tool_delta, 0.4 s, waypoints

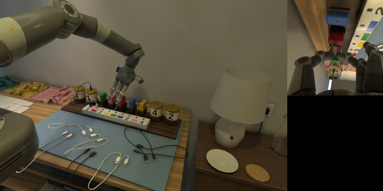R -125 468 977, -32 92 23, -34 12 -93, 5, tips 0 -17 159, 30 94 176, 0 12 161, -30 95 177. Base. Camera 627, 2 45 89, 100 -4 0

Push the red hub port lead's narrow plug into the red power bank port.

R511500499504494499495t500508495i500501500m500489494r500500500 B500500500
